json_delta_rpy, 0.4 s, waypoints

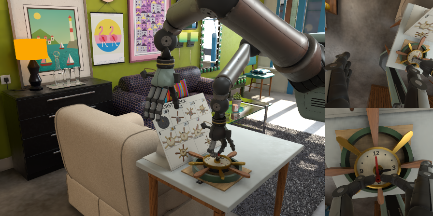R 425 62 83, 0 -5 -100, -8 -100 5, 9, tips 0 -16 128, 23 96 135, 0 11 131, -23 91 138. L 478 365 351, 0 0 -100, 9 -100 0, 126, tips 0 76 145, 23 -74 147, 0 -74 147, -23 -74 147. Base. Camera -109 1091 640, 61 -74 -29, -77 -64 1

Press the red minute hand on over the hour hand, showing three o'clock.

{"right": {"position": {"x": 2.5, "y": -1.7, "z": -2.2}, "rotation": {"roll": 0.0, "pitch": 0.5, "yaw": 0.6}, "grip": 0.00, "thumb": {"thumb_x": 0.0, "thumb_y": 1.8, "thumb_z": -0.6}, "index": {"index_x": 0.0, "index_y": 0.3, "index_z": 0.0}, "middle": {"middle_x": 0.0, "middle_y": -3.7, "middle_z": -2.0}, "ring": {"ring_x": 0.0, "ring_y": -0.9, "ring_z": 0.8}}, "left": {"position": {"x": 0.1, "y": 0.0, "z": -0.1}}, "base": {"forward": -0.1, "left": -0.1, "turn_left": 0.0}}
